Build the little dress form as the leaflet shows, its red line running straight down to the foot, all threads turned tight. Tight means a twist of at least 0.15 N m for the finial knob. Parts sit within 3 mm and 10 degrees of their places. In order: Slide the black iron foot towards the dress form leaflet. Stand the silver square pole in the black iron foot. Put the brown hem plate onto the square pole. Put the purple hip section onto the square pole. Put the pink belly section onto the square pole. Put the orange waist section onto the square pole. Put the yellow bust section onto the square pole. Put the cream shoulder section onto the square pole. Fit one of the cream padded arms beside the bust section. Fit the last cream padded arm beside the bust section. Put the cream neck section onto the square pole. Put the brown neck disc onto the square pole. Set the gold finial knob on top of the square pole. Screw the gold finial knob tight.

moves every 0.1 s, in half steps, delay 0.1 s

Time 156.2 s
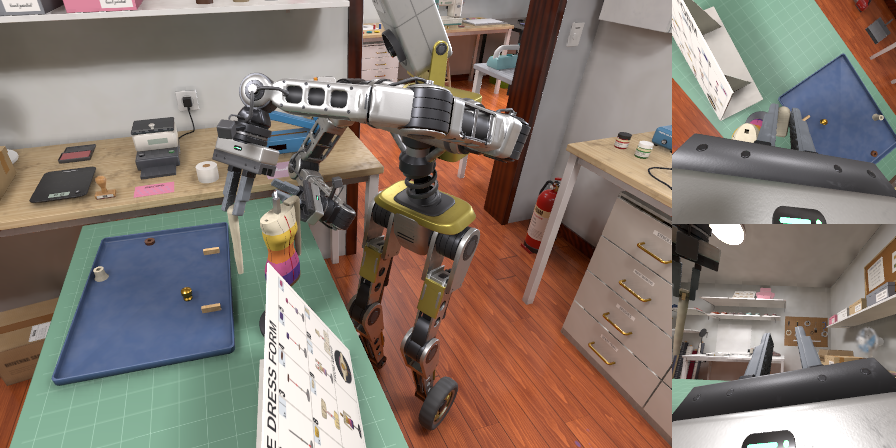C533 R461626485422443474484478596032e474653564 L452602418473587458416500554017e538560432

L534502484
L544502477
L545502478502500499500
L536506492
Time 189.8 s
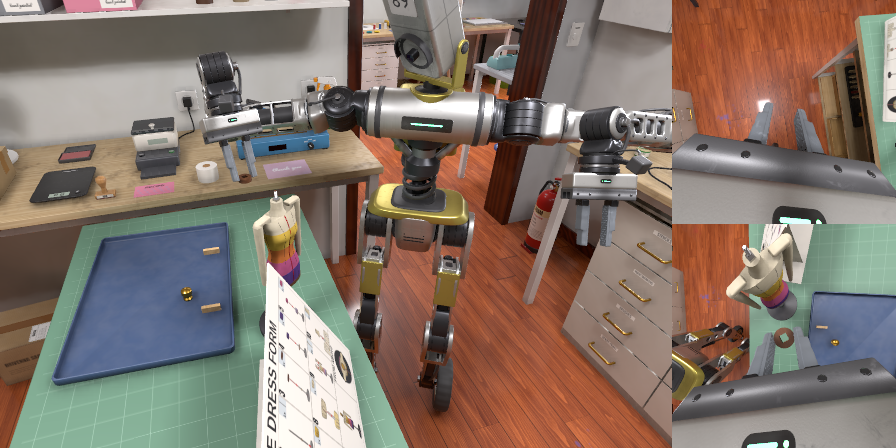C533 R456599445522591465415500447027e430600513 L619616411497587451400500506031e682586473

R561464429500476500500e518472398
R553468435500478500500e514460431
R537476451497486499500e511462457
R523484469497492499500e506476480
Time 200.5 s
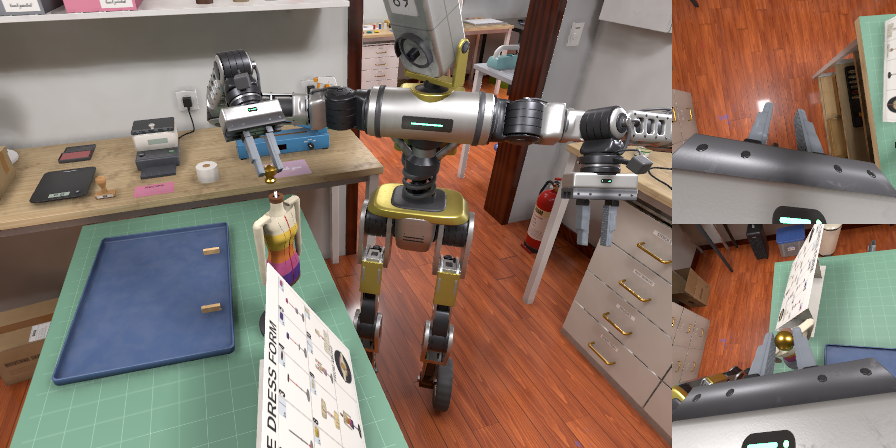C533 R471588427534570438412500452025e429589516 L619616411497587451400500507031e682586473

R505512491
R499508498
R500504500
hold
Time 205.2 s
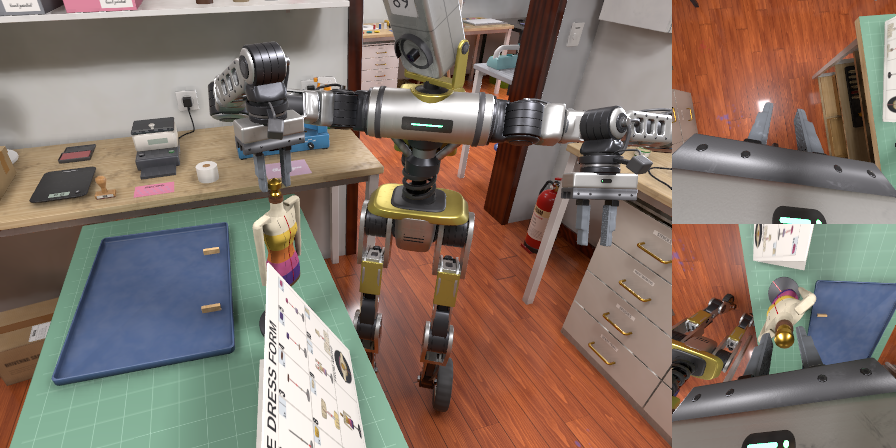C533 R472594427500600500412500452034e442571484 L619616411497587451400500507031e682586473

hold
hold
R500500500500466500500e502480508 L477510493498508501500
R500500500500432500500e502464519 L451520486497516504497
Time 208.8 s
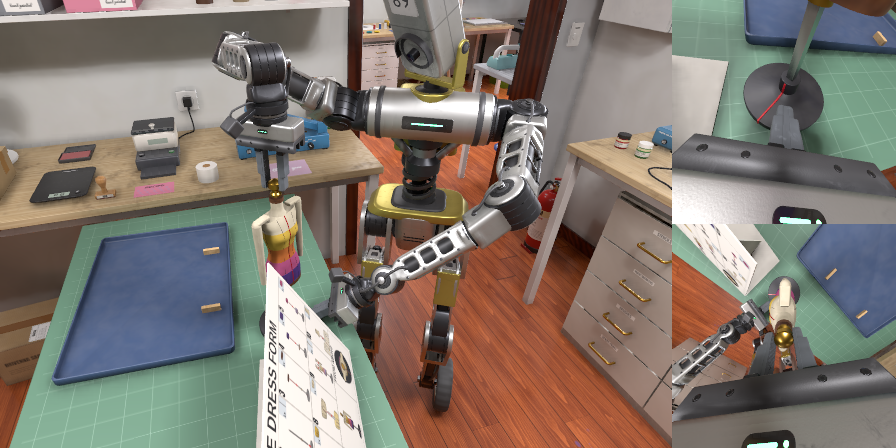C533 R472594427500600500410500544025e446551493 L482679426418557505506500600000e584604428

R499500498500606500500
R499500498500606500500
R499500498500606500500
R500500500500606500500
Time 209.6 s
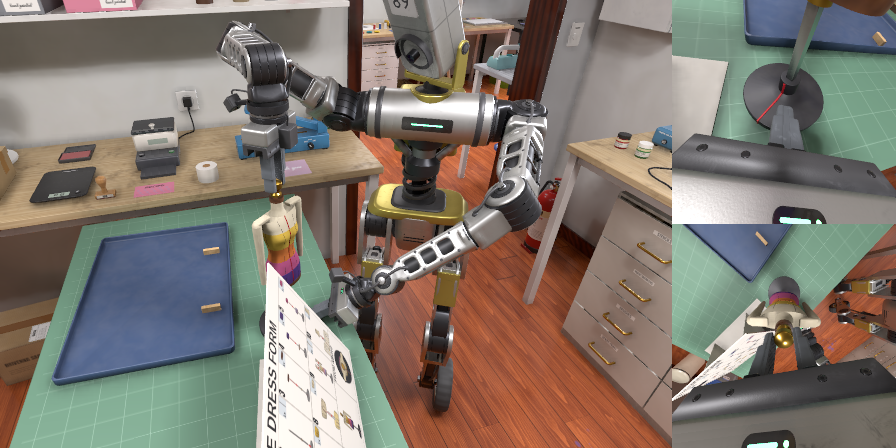C533 R472594427500600500552500586025e450545495 L482679426418556505506500600000e585605428

R500500500500550500500
R498500501500518500510
R497500499500502500509
hold
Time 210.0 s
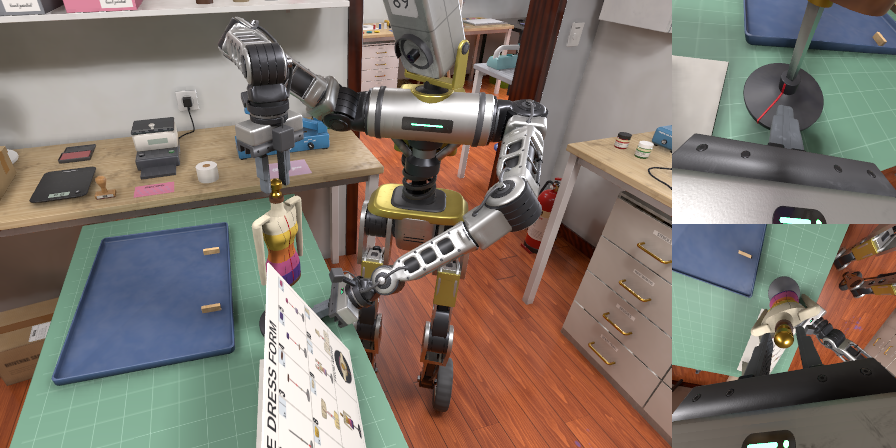C533 R472594427499600500569501572035e450544495 L482679426418556505506500600000e585605428

hold
R500502500502494499500
R500502500502466499500
R499500498500434500500
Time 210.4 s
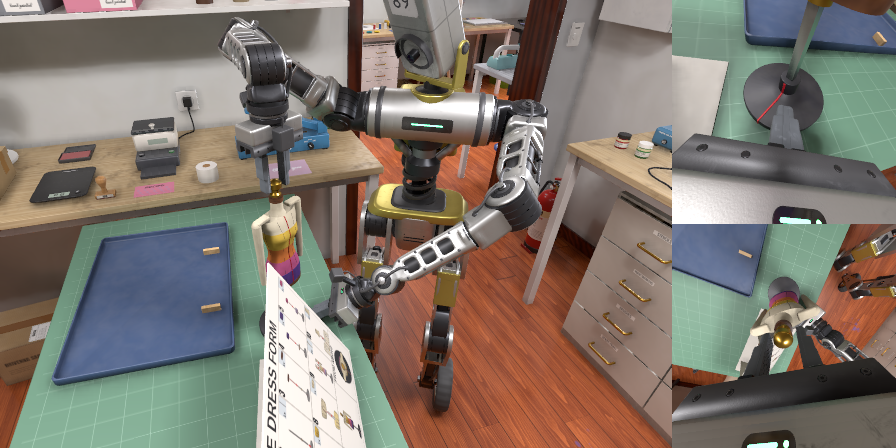C533 R472594427500600501561500579034e450545495 L482679426418556505506500600000e585605428

R499500498500410500500
R500500500500400500500
R499502498499396498500
R497502499500394500500
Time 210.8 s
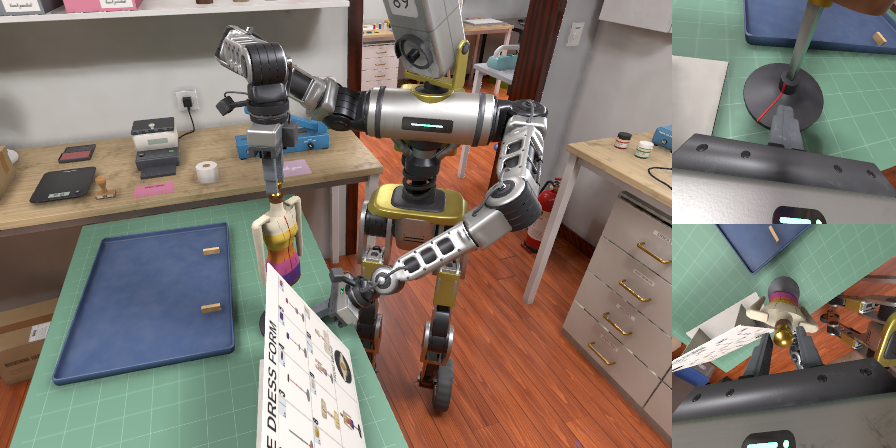C533 R472594427500600500504500600034e448548494 L482679426418556505506500600000e585605428

R497500499500394500500
R500500500500394500500e494510496
R500502500500394500500
R499500498500394500500
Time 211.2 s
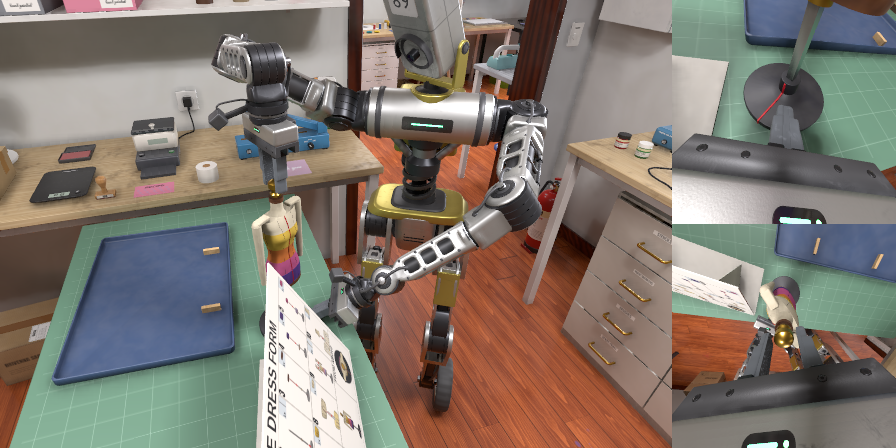C533 R472594427500600500425500566034e446552493 L482679426418556505506500600000e585605428

R499500498500394500500
R499502498500394500500
R498502501500394500500e496510497
R500500500500394500500
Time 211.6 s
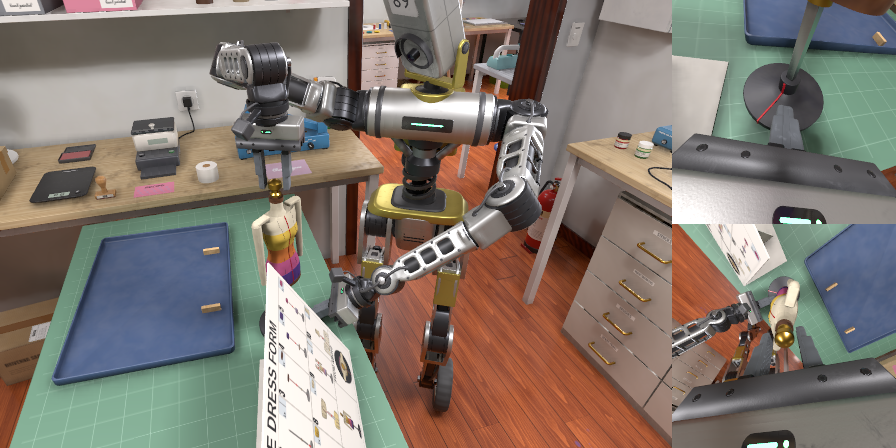C533 R472594427500600500400500492034e444556492 L482679426418556505506500600000e585605428

R499500498500394500500
R499502498500394500500
R499502498500394500500e497508495
R499500498500394500500
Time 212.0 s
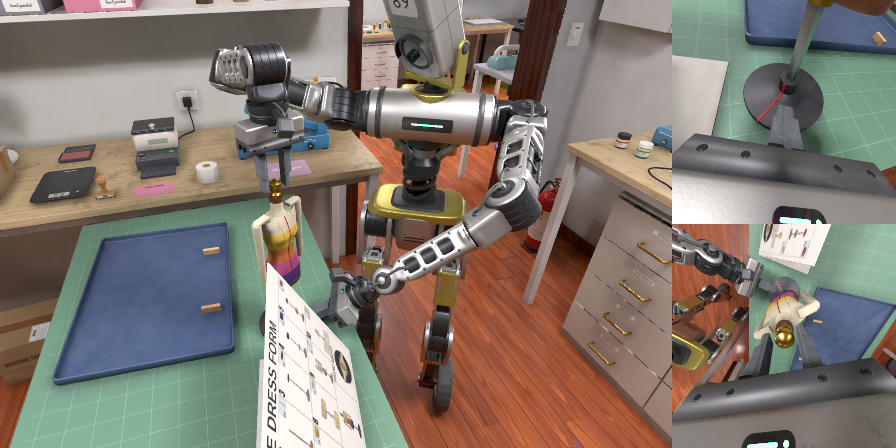C533 R472594427500600499428500430034e443558491 L482679426418556505506500600000e585605428

R500500500502394499500
R498502501502394499500
R497502499500394500500e498508496
R499500498500394500500
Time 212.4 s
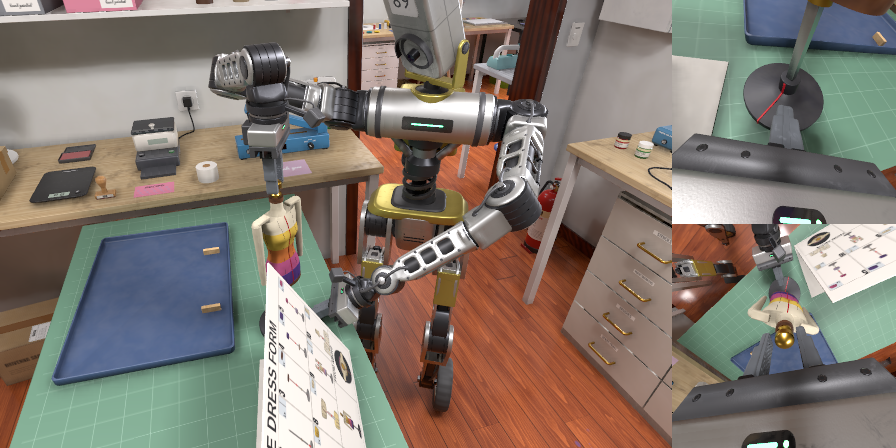C533 R472594427500600500509500400034e443561489 L482679426418556505506500600000e585605428

R499500498500394500500
R499502498500394500500e499504498
R500502500500394500500e500494504
R500500500500402500500
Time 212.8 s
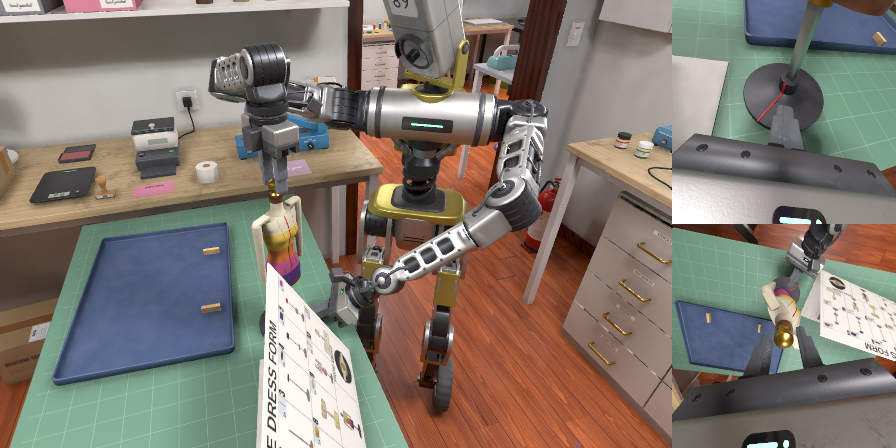C533 R472594427500600500578500437034e443561489 L482679426418556505506500600000e585605428

R499500498500438500500
hold
R497500499500496500500
hold
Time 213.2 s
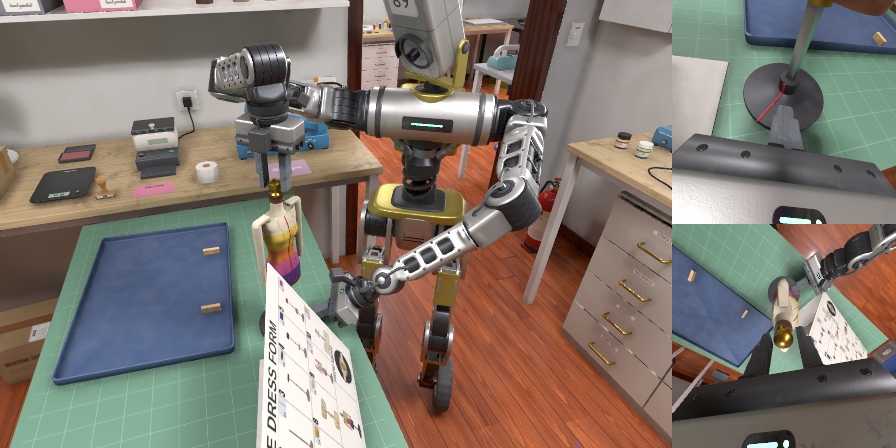C533 R472594427500600500592500461034e442562489 L482679426418556505506500600000e585605428

hold
R500502500500458500500e500498500
R500502500500414500500
R500500500500404500500
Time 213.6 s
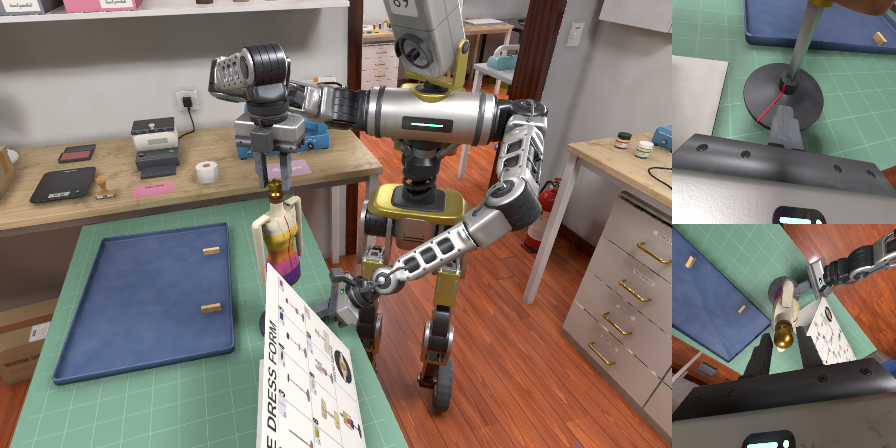C533 R472594427500600500600500491034e442562489 L482679426418556505506500600000e585605428

R499500498502418499500
R499500498500452500500
R499502498500482500500
hold
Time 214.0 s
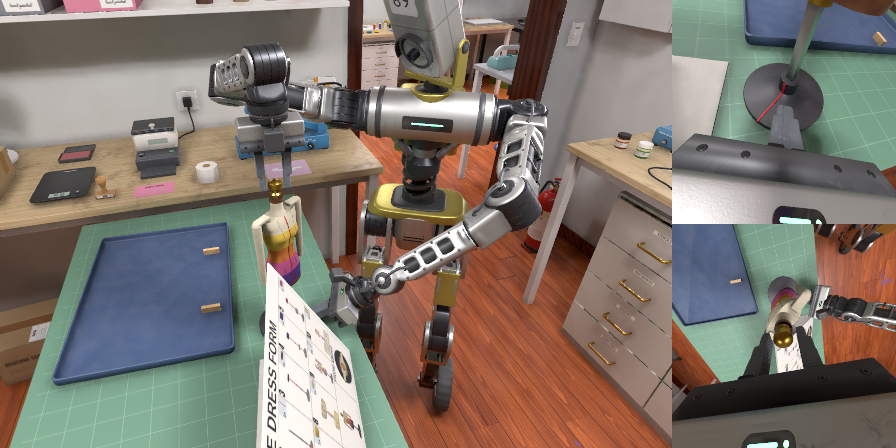C533 R472594427500600500595500530034e442564488 L482679426418556505506500600000e585605428

hold
R500500500500502500486
hold
hold
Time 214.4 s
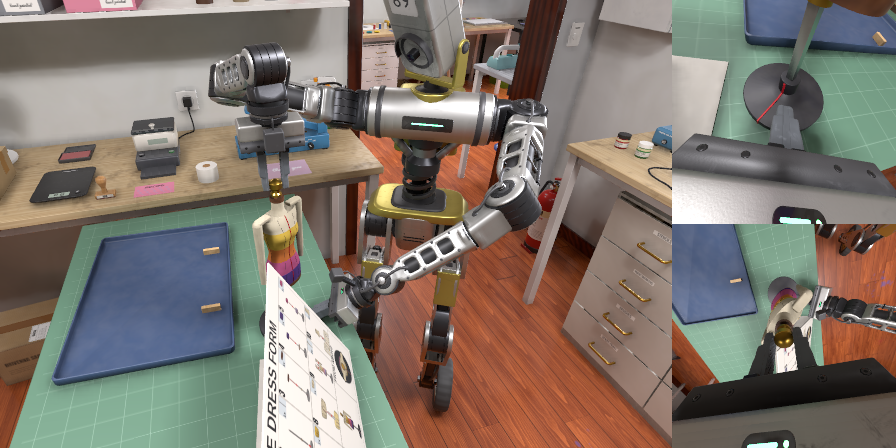C533 R472594427500600500595500530025e442564488 L482679426418556505506500600000e585605428

hold
R497500499500506500493
R497500499500534500500
R499500498500566500500e503488505
R499500498500590500500
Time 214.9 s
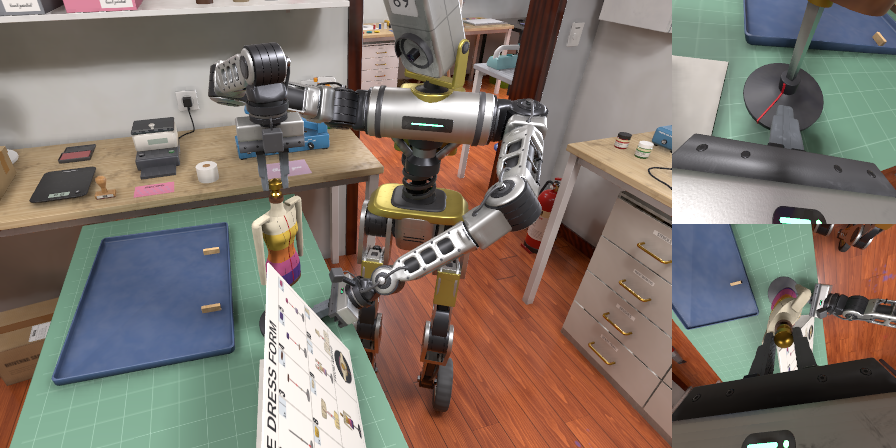C533 R472594427500600500598500519025e442564488 L482679426418556505506500600000e585605428

R499500498500600500500
R499500498500604500500
R500500500500606500500e503486507
R500500500500608500500
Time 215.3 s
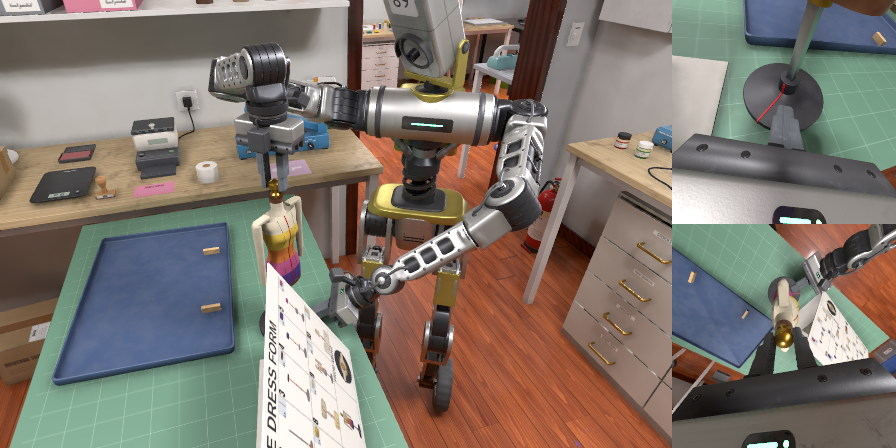C533 R472594427500600500581500442025e443561489 L482679426418556505506500600000e585605428

R500500500500606500500
R499500498500606500500
R499500498502606499500e504486505
R499500498500606500500
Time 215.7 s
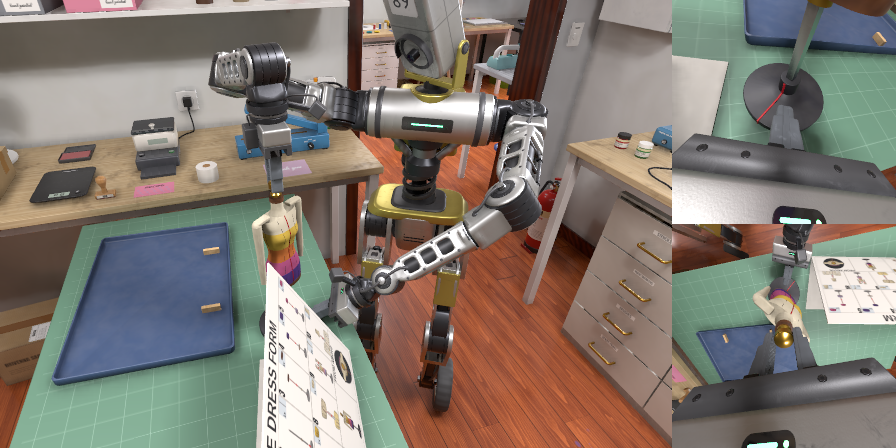C533 R472594427500600500515500401025e443559490 L482679426418556505506500600000e585605428

R500500500500606500500
R500500500500606500500e505486506
R500500500500606500500
R500500500502606499500
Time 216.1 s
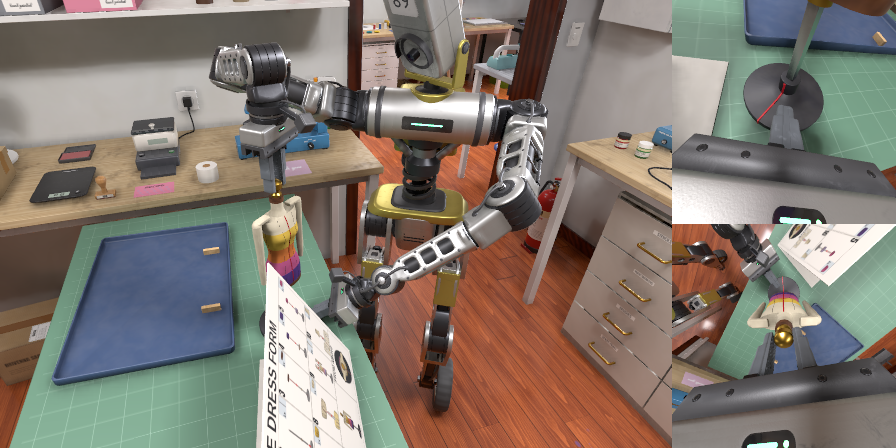C533 R472594427500600500449500414025e444556491 L482679426418556505506500600000e585605428

R499500498502606499500e506484504
R499500498502606499500
R500500500500606500500
R500500500500606500500
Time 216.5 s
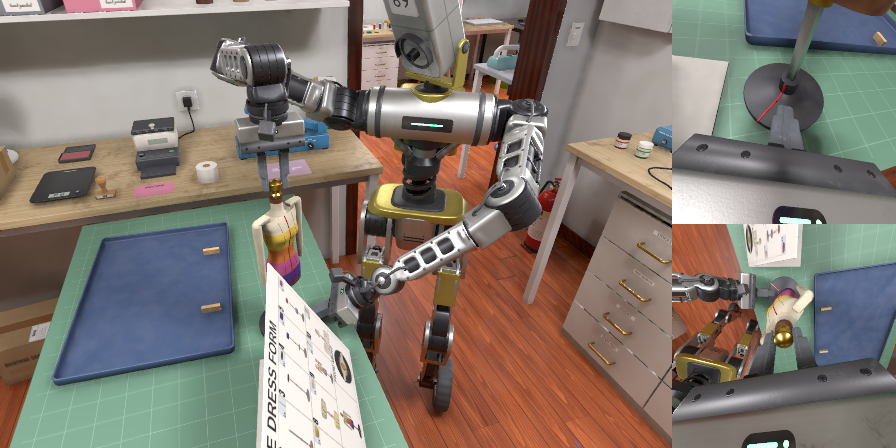C533 R472594427500600500401500486025e445553492 L482679426418556505506500600000e585605428

R500500500500606500500e509482509
R499500498500606500500
R499500498500606500500
R497500499500606500500
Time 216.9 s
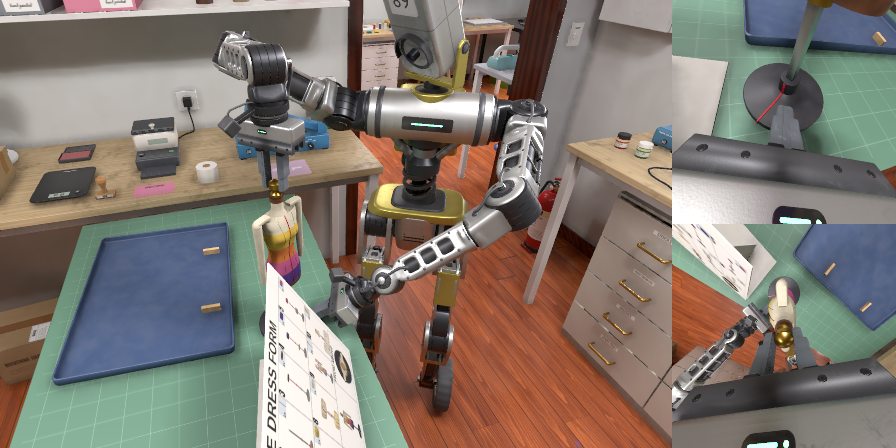C533 R472594427499600500421500561025e447550494 L482679426418556505506500600000e585605428

R498500501500608500500e511480508
R500500500500608500500
R500500500500606500500e504494503
R499500498500606500500
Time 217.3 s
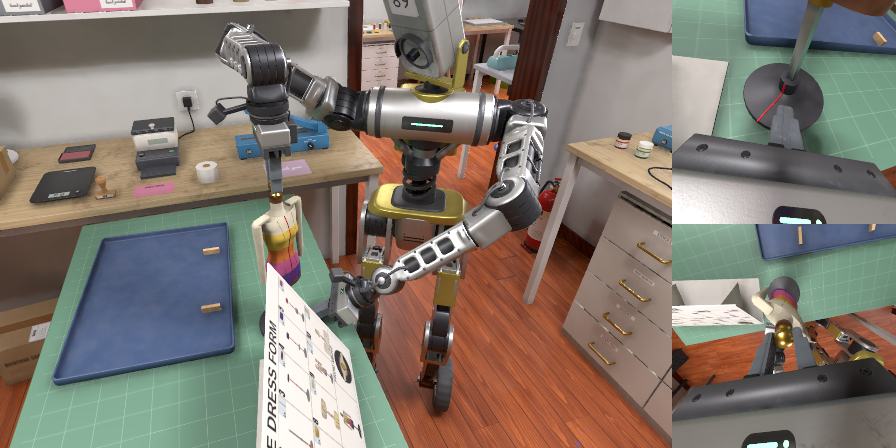C533 R472594427500600500479500598025e449547495 L482679426418556505506500600000e585605428

R499500498500604500500
R499500498500596500500
R500500500500582500500
R500500500500550500500
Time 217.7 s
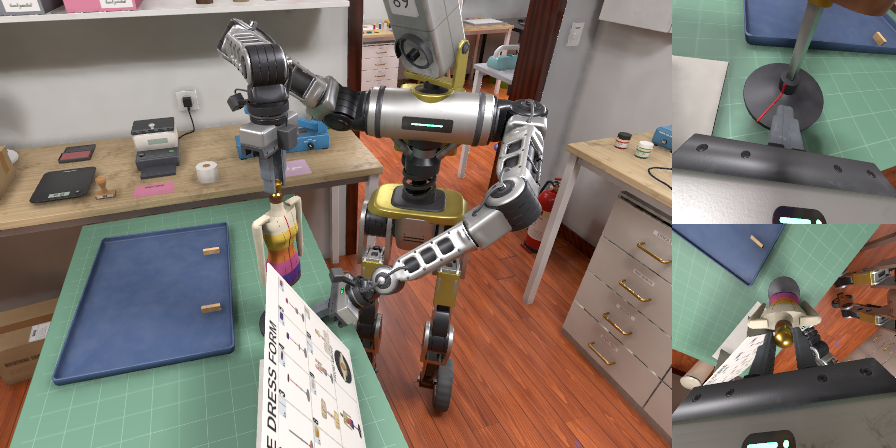C533 R472594427500600500558500581025e450544495 L482679426418556505506500600000e585605428

R499500498500518500510
R499500498500502500509
hold
hold
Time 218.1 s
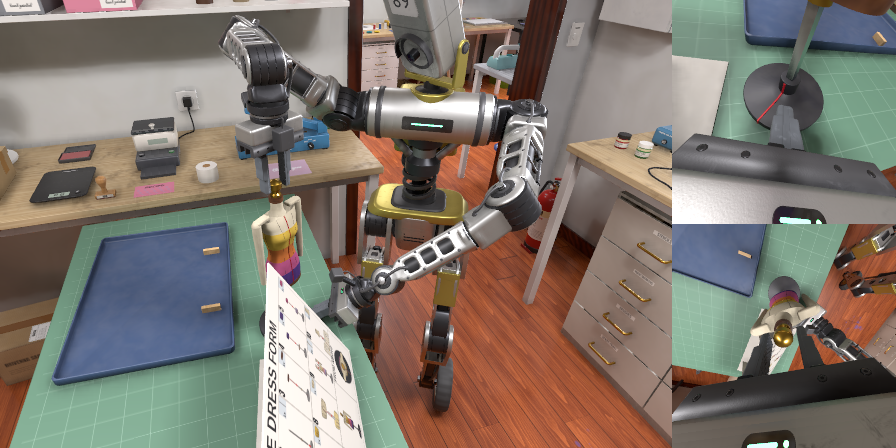C533 R472594427499600500570500572034e451544495 L482679426418556505506500600000e585605428

R498502501500494500500
R498502501502466499500
R499500498502432499500
R499500498500410500500
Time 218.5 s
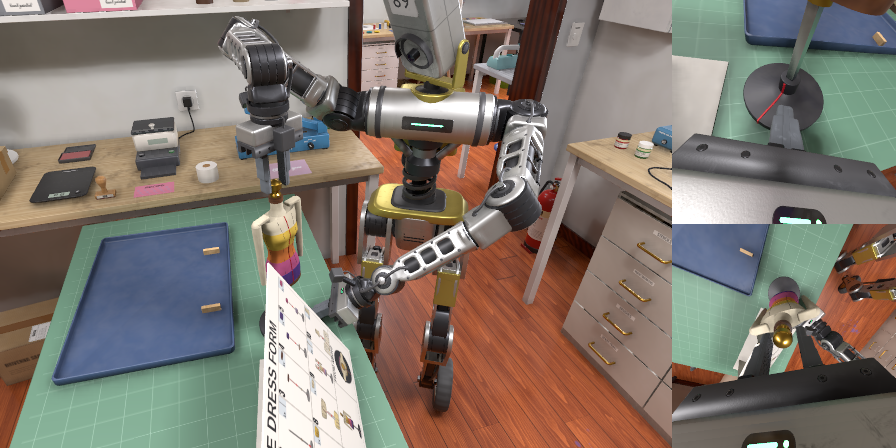C533 R472594427500600500561500579034e450545495 L482679426418556505506500600000e585605428

R497502499500400500500e490514498
R497502499500396500500
R499500498499394498500
R499500498500394500500
